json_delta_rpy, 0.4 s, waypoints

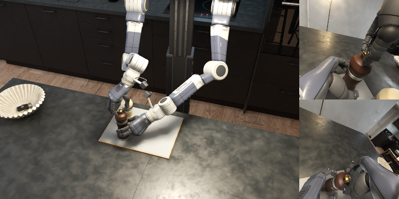R 525 -210 1098, 0 0 -100, 63 -77 0, 36, tips 15 21 124, 24 72 125, 7 73 125, -10 40 66, -21 39 59. L 526 -205 993, -21 -80 -56, -97 25 0, 63, tips 15 -7 124, 24 -85 125, 7 -85 125, -10 -40 63, -21 -39 57. Base. Camera 1462 131 2014, -74 -16 -66, -18 98 -3

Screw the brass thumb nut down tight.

{"right": {"position": {"x": -17.1, "y": -17.0, "z": 41.4}, "rotation": {"roll": 3.3, "pitch": -4.3, "yaw": -0.6}, "grip": 0.47, "thumb": {"thumb_x": 0.0, "thumb_y": -4.9, "thumb_z": 1.0}, "index": {"index_x": 0.0, "index_y": 4.9, "index_z": 1.0}, "middle": {"middle_x": 0.0, "middle_y": 4.0, "middle_z": 0.0}, "little": {"little_x": 0.2, "little_y": 0.1, "little_z": 0.0}}, "left": {"position": {"x": 14.7, "y": 52.7, "z": 24.7}, "grip": 0.72, "thumb": {"thumb_x": 0.0, "thumb_y": 3.3, "thumb_z": 0.0}, "index": {"index_x": 0.0, "index_y": -3.8, "index_z": 0.0}, "middle": {"middle_x": 0.0, "middle_y": -4.2, "middle_z": 0.0}, "ring": {"ring_x": 0.0, "ring_y": 0.0, "ring_z": 1.9}, "little": {"little_x": 0.8, "little_y": 0.3, "little_z": 2.4}}}
